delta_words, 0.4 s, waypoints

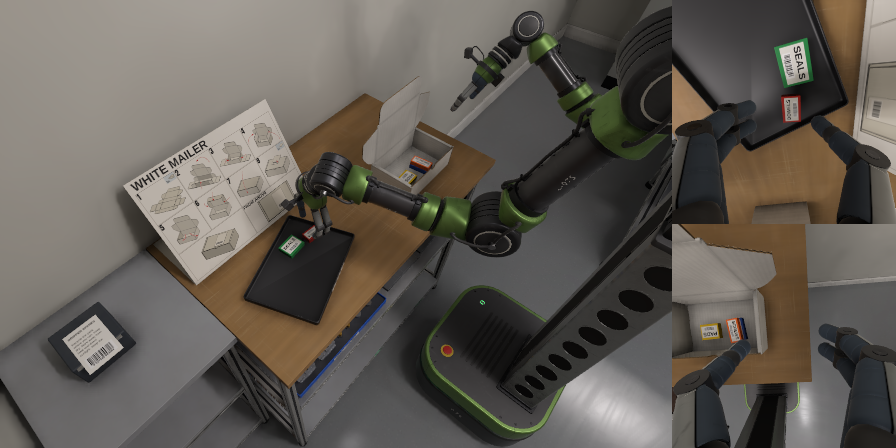R 379 731 1033, -29 93 23, 64 1 77, 75, tips 0 -47 146, 12 46 147, -12 46 147. L -59 845 660, -6 100 -5, -58 0 82, 61, tips 0 39 145, 12 -38 147, -12 -38 146. Base. Camera 929, 1 79 61, 100 -1 0

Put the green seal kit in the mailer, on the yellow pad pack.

R right 0 tipaway 0 open 1t500500500i500501500m500500500 L left 51 down 11 near 29 ccw 19 open 1t500500500i500500500m500500500
